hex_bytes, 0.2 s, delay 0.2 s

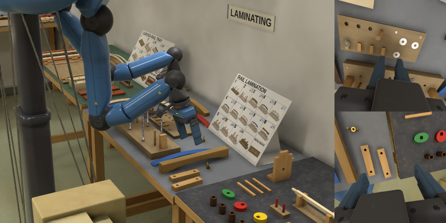R 91 738 1642, 27 96 -5, 47 -17 -87, 94. L 37 791 2182, 0 100 -1, 48 -1 -88, 22. Base. Camera 935, 0 36 93, 100 -1 0

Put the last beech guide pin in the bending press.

80080080080080080000087A79D856800800800C2E800800800
